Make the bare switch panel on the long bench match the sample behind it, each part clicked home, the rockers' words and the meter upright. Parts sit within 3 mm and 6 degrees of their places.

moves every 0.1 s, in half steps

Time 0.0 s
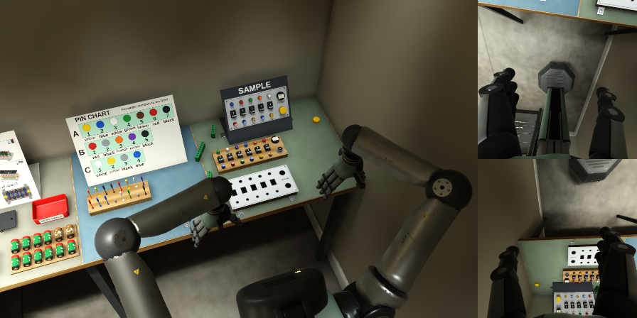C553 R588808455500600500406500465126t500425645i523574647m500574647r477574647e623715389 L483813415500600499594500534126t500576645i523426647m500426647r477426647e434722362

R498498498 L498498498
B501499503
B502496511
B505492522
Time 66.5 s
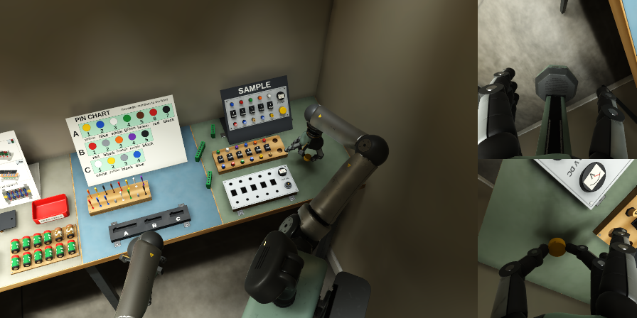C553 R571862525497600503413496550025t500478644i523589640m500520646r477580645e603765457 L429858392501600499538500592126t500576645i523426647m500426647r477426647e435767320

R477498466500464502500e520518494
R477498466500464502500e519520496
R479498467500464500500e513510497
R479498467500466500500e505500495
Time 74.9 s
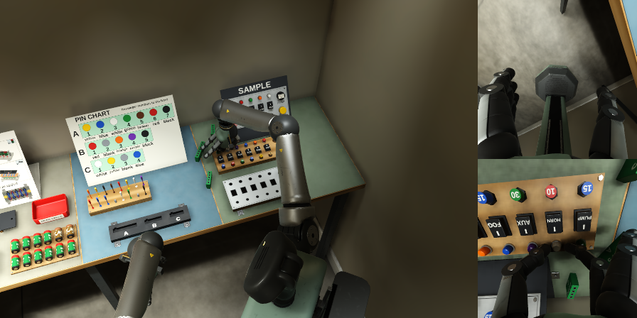C553 R489873544500600500405500469021t500480645i523600631m500519646r477602630e540778490 L429858392501600499538500592126t500576645i523426647m500426647r477426647e435767320

R503500497t500502500i500503498m500499500r500501499
R503500497500500498500t500505500m500495500
hold
R501496496t500505500m500495500
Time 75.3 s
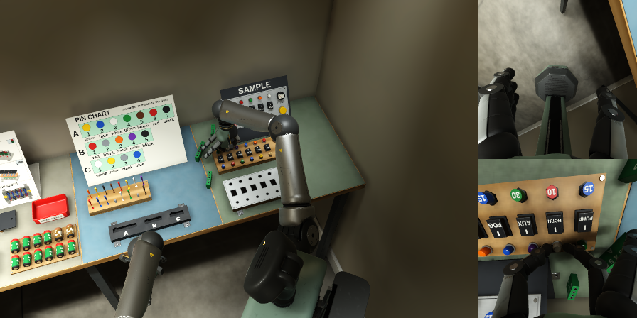C553 R489873544501600500405501469014t500483645i523602630m500515647r477601630e539778490 L429858392501600499538500592126t500576645i523426647m500426647r477426647e435767320

Rt500505500m500495500
Rt500505498i500499501m500492497r500500499
R503496497t500510495i500494505m500483492r500497502
R503492497t500515493m500477488r500495504
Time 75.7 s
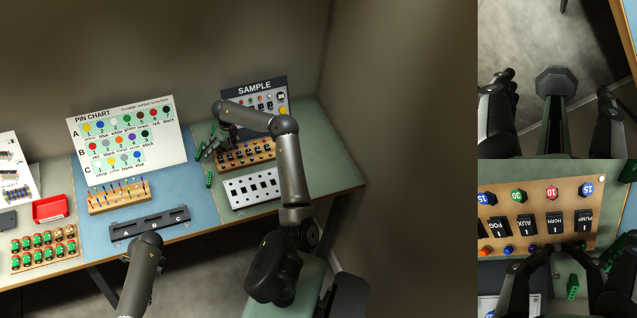C553 R489873544501600500405501469009t500486645i523601631m500513646r477598633e539777490 L429858392501600499538500592126t500576645i523426647m500426647r477426647e435767320

R501474496i500494505r500494504
R503456495i500494505m500478489r500496503
R518444486i500493505r500498502
R537448472i500493505
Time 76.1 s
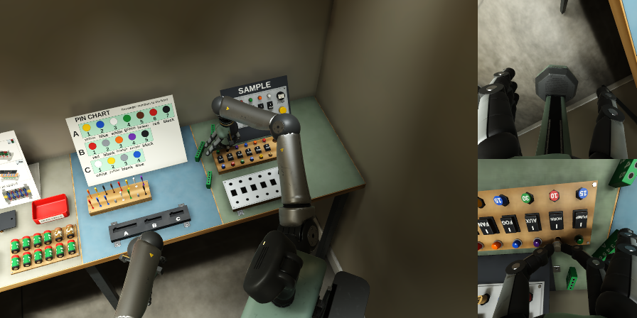C553 R490865543501600500405501469008t500486644i523593637m500512646r477589640e542773488 L429858392501600499538500592126t500576645i523426647m500426647r477426647e435767320

R561466458500500502500i500493504r500500499
R575486447i500493504r500499500
R581496442t500510496i500494504m500484493r500496502e598488483
R581498440498500502500t500511495i500494503m500482492r500493504e592488476
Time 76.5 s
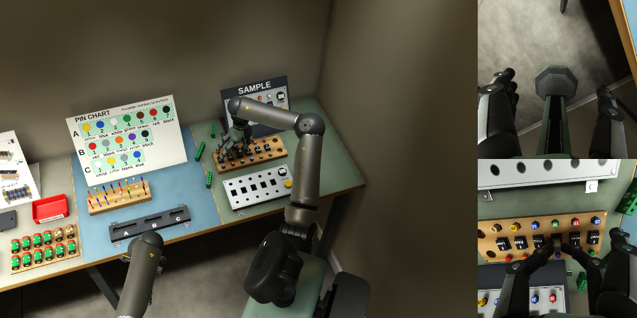C553 R505861533499600500405499469008t500486644i523585642m500512646r477588640e562771485 L429858392501600499538500592126t500576645i523426647m500426647r477426647e435767320

R582498438t500512495i500496502m500481491r500493504e589486467
R579498440500500502500t500513495i500499500m500480491e579484460
R579498442t500514494i500498501m500479490r500497502e578484456
R574500445498500502500m500478489r500498501
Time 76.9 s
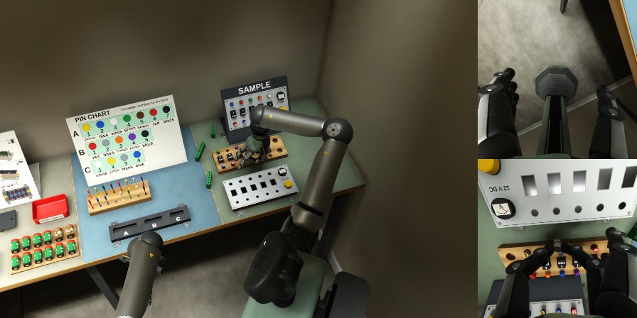C553 R522861520497600500405497469008t500486644i523581644m500512646r477581644e582767476 L429858392501600499538500592126t500576645i523426647m500426647r477426647e435767320

R564506453i500497501
R549514464
R527520479t500512495i500498500m500481492r500499500
R510520490t500507497i500498501m500488495
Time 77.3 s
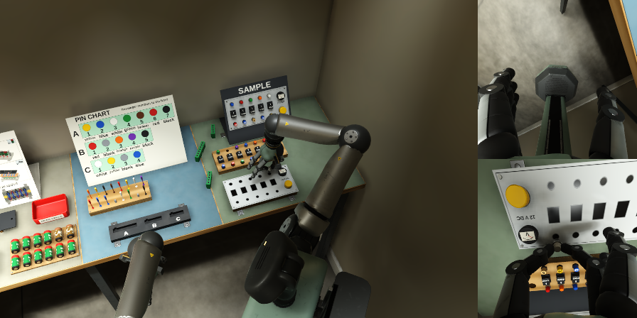C553 R532864513497600499405497469008t500486644i523578645m500512646r477580645e593768470 L429858392501600499538500592126t500576645i523426647m500426647r477426647e435767320

R503512497t500506498m500490497r500498500
Rm500490496
Ri500501500
hold
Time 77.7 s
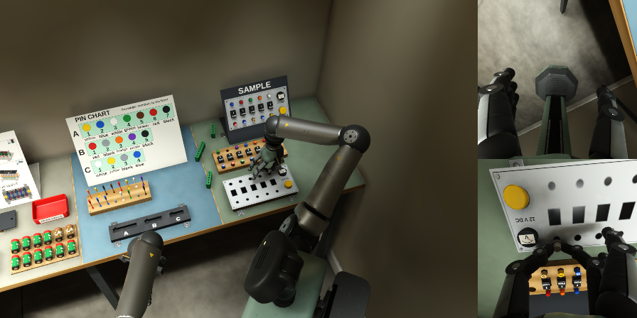C553 R533866513497600499405497469009t500486645i523577646m500513646r477577645e593769471 L429858392501600499538500592126t500576645i523426647m500426647r477426647e435767320

hold
R502502498500500502500
R504506499499500504500
R502506498
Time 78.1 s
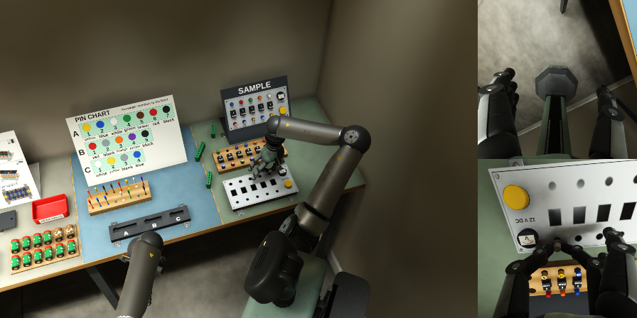C553 R533867513496600498405495469009t500486645i523578645m500513646r477577645e594769471 L429858392501600499538500592126t500576645i523426647m500426647r477426647e435767320

R500508498
R500512498
R502514498
R502512498
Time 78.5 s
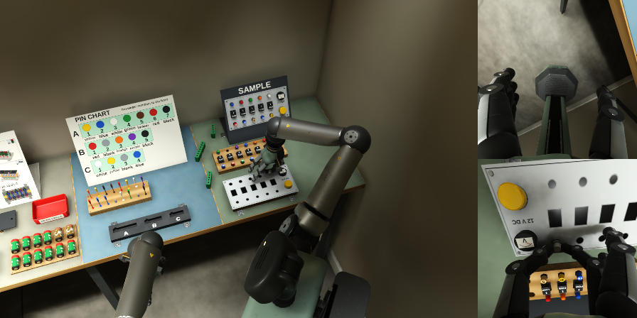C553 R533869513495600498405495469009t500486645i523578645m500513646r477577645e594771472 L429858392501600499538500592126t500576645i523426647m500426647r477426647e435767320

R503510497
hold
R500500498
Rt500507497m500486494
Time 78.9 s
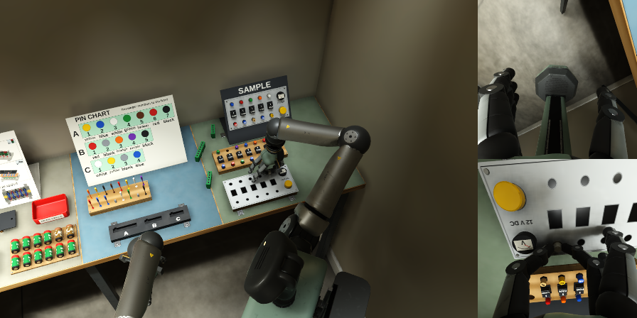C553 R533871513495600498405495469009t500486644i523578645m500513646r477577645e594771472 L429858392501600499538500592126t500576645i523426647m500426647r477426647e435767320

Rt500508497m500485494
Rt500507497m500488495
Rt500502499m500496499
Rt500499500m500501500
hold
Rt500499500m500501500
Rt500499500m500501500
Rt500496500i500502499m500503500r500502499
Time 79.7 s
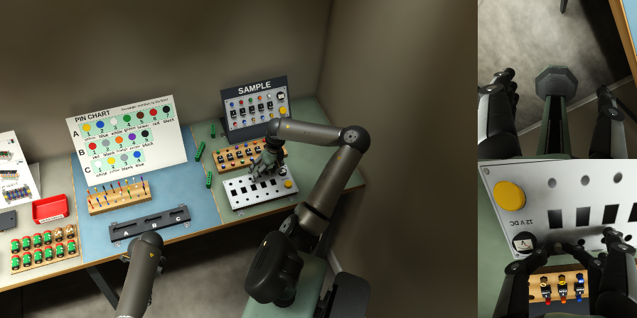C553 R533871513495600498405495469013t500485644i523578645m500516647r477577645e594771472 L429858392501600499538500592126t500576645i523426647m500426647r477426647e435767320

Rt500494500m500504499
Rt500494500m500502499
Rt500495500m500501500
Rt500496501
hold
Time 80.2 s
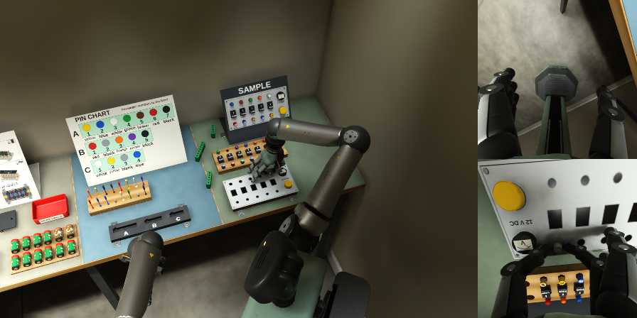C553 R533871513495600498405495469021t500480644i523580645m500518646r477579644e593771472 L429858392501600499538500592126t500576645i523426647m500426647r477426647e435767320

R502496498
R502486498
R501476496t500500501i500503499r500503499
R492470492t500501500i500513493r500511494
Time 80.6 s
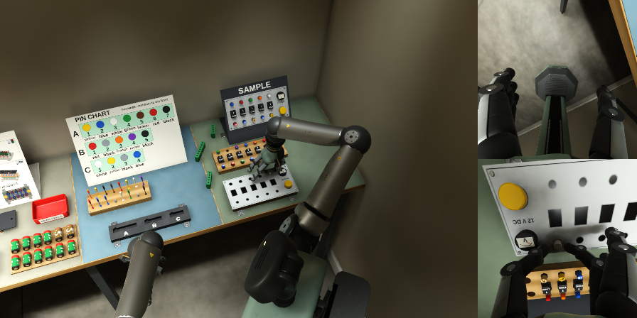C553 R533868513495600498405495469022t500478645i523582644m500518646r477581643e594770471 L429858392501600499538500592126t500576645i523426647m500426647r477426647e435767320

R482472490i500516489r500513492
R478488489i500514490r500513492
R481506492r500510494
R491516494r500507495
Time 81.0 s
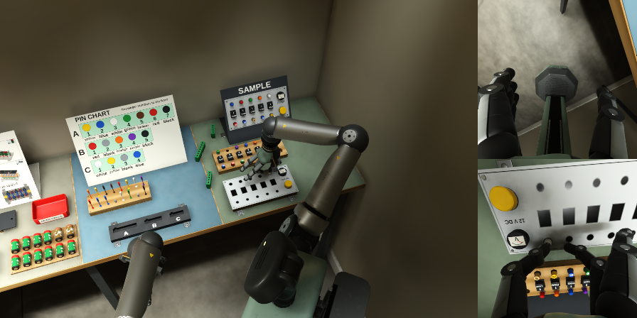C553 R528867511495600498405495469022t500479645i523595636m500518646r477596634e592770472 L429858392501600499538500592126t500576645i523426647m500426647r477426647e435767320

R499520496r500507495
R501526496i500504496
R499532496
R497530497t500499502
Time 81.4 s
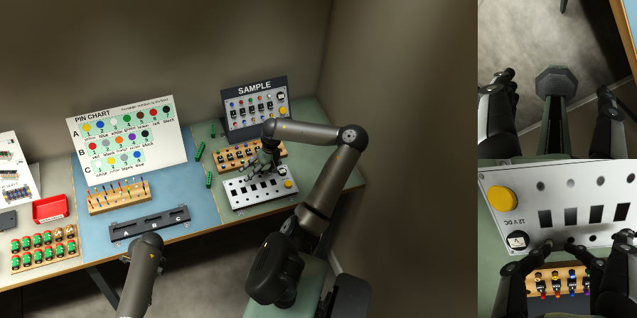C553 R529868511497600500405497469020t500481643i523595635m500518646r477602630e591771474 L429858392501600500538500592126t500576645i523426647m500426647r477426647e435767320

Ri500505496
R497528495t500498503i500505496
hold
R497524495497498505500t500497504i500504496
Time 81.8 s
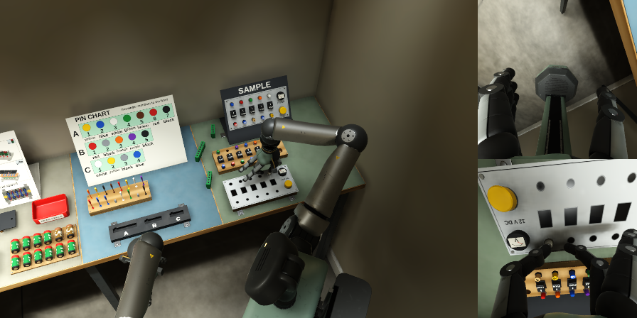C553 R529868511497600500405498469020t500481643i523600632m500518646r477602630e591771474 L429858392501600500538500592126t500576645i523426647m500426647r477426647e435767321

R497504497i500503497
R497482505t500497504i500503497
R494480538i500502498
R490484570500500502500t500501500
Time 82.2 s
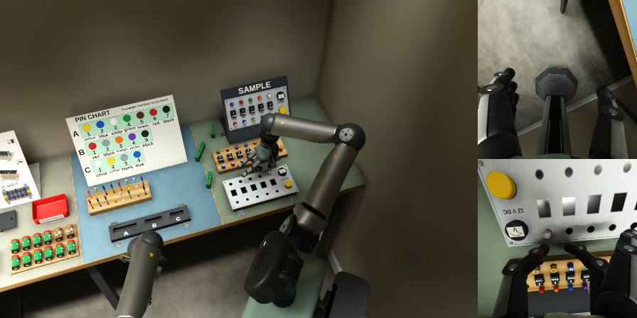C553 R527865517496600499405496468023t500478647i523598633m500518646r477602630e590770474 L429858392501600499538500592126t500576645i523426647m500426647r477426647e435767320

R487494583500500500500t500502498m500501500
R488502581r500500499e443506534
R492518562502500498500i500503498
R495530540r500501499
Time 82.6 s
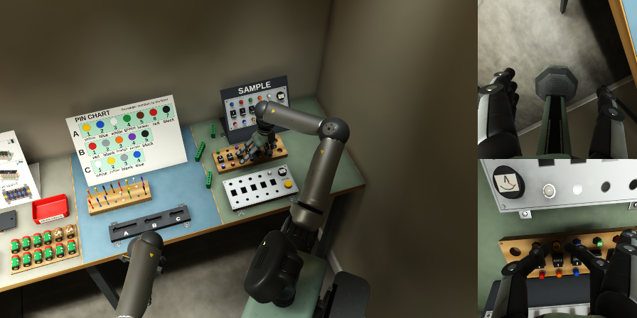C553 R525868533497600499405497469022t500480645i523599633m500519646r477599632e579772481 L429858392501600499538500592126t500576645i523426647m500426647r477426647e435767320

R498530518i500504496
R501522504i500503497r500503498
R500512498r500504497
R501502496r500502498
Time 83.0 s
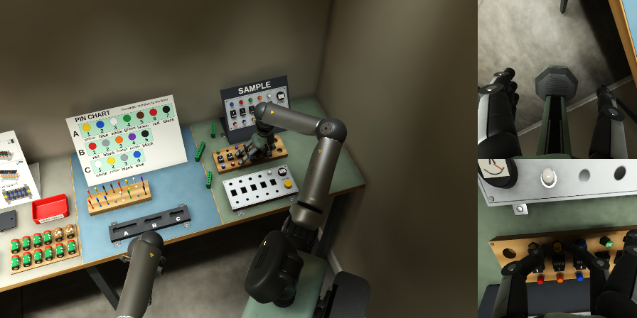C553 R525872535497600499405497469022t500480645i523602630m500519646r477602629e577775484 L429858392501600499538500592126t500576645i523426647m500426647r477426647e435767320

hold
Rr500501499
Rt500501500m500499500r500501499
Rt500505500m500496500
R501498496
R501498496502500500500t500505500m500496500r500502498
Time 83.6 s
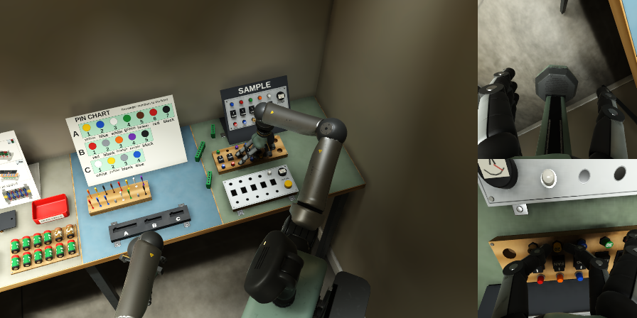C553 R525872535497600499405497469016t500483645i523602629m500516646r477600631e578775484 L429858392501600499538500592126t500576645i523426647m500426647r477426647e435767320

Rt500505500m500496500
Rt500504500m500496500
Rt500500501m500495500
Rt500505498i500499501m500492497r500502499
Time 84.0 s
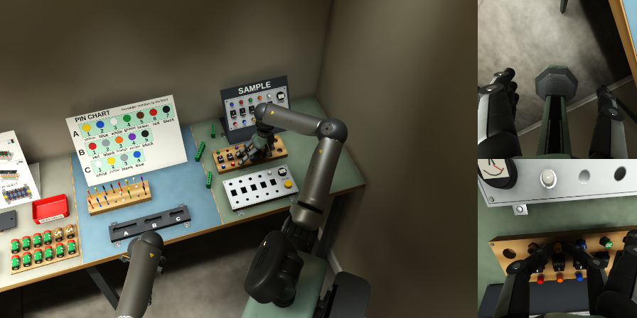C553 R525872535497600500405497469010t500486645i523602629m500514647r477600632e578775483 L429858392501600499538500592126t500576645i523426647m500426647r477426647e435767320

R501492496t500511495i500495504m500484492r500499501
R503474497t500516492i500494505m500478488r500495504
R503456495i500494505m500479489r500494505
R508448473t500516493i500494505m500478490r500494505
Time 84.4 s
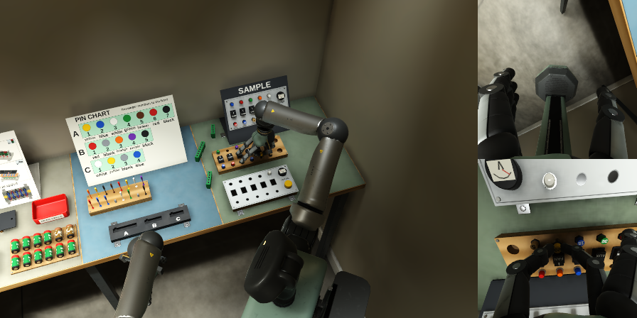C553 R525868534497600500405497468007t500487644i523597634m500512646r477597634e578772482 L429858392501600499538500592126t500576645i523426647m500426647r477426647e435767320

R517450451i500493505r500494505
R527468426i500493504r500494504
R533488409498500502500i500493504m500478489
R534498403497500503500i500493504r500496502
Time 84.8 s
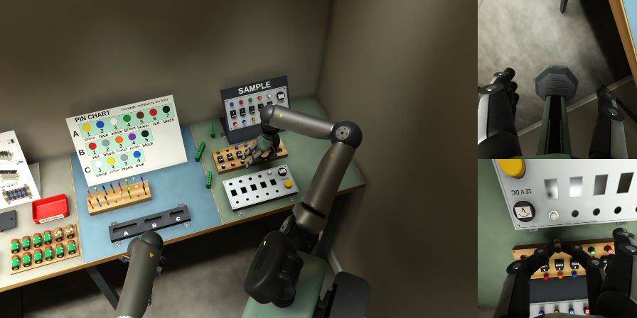C553 R530861520496600500405496468007t500488644i523588639m500512646r477590639e589769473 L429858392501600499538500592126t500576645i523426647m500426647r477426647e435767320

R534500403497500503500i500493504r500495503
R534498405i500493504m500477489r500495503e553492446
R531500409498500502500i500493503r500495503
R527506418e546508459
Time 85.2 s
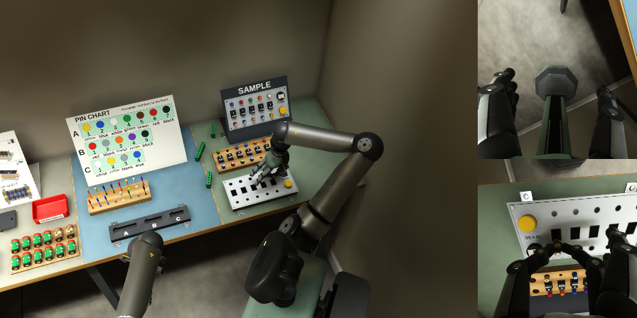C553 R537861500494600499405494468007t500488644i523580644m500512646r477584642e602768461 L429858392501600499538500592126t500576645i523426647m500426647r477426647e435767320

R520512439e540530485
R514518466e524530501
R505522485e508520508
R501512494498500500500
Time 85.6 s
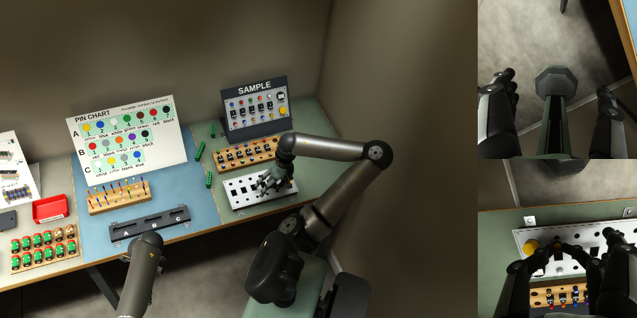C553 R540865491494600499405494469007t500488644i523577645m500512646r477583643e609773459 L429858392501600499538500592126t500576645i523426647m500426647r477426647e435767320

hold
hold
hold
R503502497502498502500
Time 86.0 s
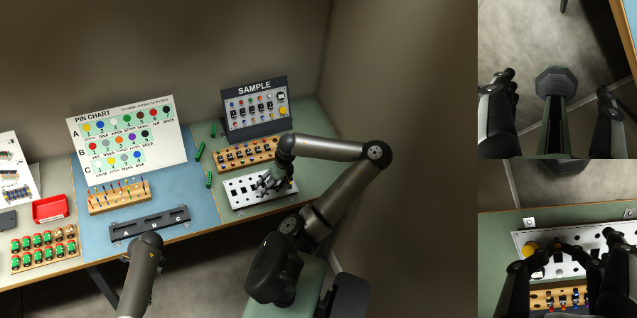C553 R540865491494600498405493469007t500488644i523577645m500512646r477583643e609773459 L429858392501600499538500592126t500576645i523426647m500426647r477426647e435767320

R503504497501498504500
R503506497
R502508498502500502500
R500512498
